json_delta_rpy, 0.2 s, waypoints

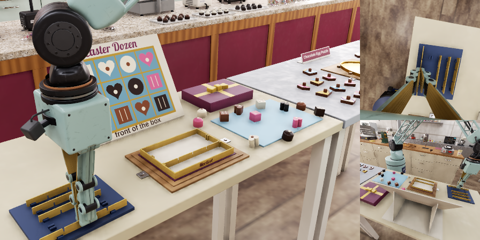R 870 -327 38, 0 0 -100, 3 -100 0, 1. Base. Camera 1097 243 503, -57 -71 -42, -78 63 0

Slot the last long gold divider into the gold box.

{"arm": {"position": {"x": 0.0, "y": 0.0, "z": 10.0}, "grip": 0.00}}
